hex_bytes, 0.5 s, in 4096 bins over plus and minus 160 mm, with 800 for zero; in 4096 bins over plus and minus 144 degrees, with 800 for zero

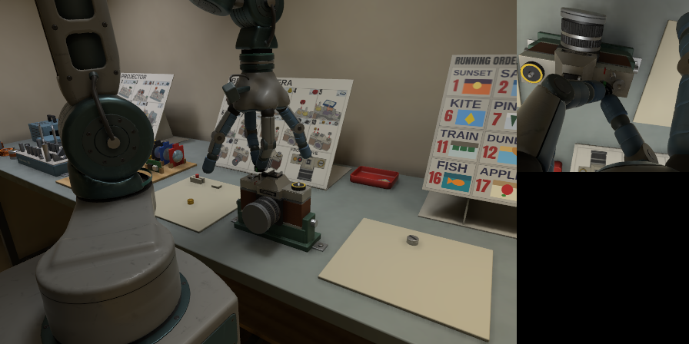R -3 196 598, 0 100 0, -35 0 94, 1, tips 0 -10 157, 98 0 156, 0 10 157, -98 0 155. Base. Camera 350, -1 35 94, 100 3 0

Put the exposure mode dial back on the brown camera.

80480184C800800800FFF800800800800800800800800800800800800800800800
